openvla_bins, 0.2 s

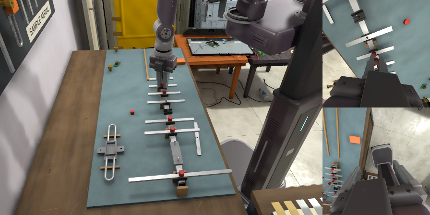R 239 -424 1184, -2 78 63, 85 -32 42, 94. L 7 -96 1013, -1 77 64, -91 -26 31, 15. Base. Camera 667, 2 -78 -63

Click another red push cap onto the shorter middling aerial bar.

128 128 128 128 128 128 255 134 150 106 128 128 128 0 128 128 128
